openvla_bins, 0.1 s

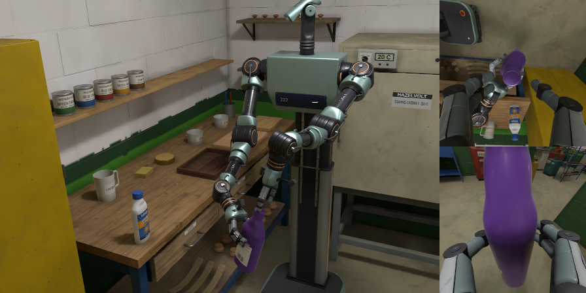R 112 338 1538, 45 68 -58, -83 7 -56, 54, tips 0 -37 145, 12 34 146, -12 34 147. L 151 196 1463, -21 87 44, -43 32 -85, 62, tips 0 40 146, 12 -39 147, -12 -39 147. Camera 947, -4 -94 -35

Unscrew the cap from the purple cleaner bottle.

128 128 128 128 128 128 79 128 128 128 128 128 128 128 128 128 126 133 132 126 130 127 108 128 126 128 128 130 128 128 130 128
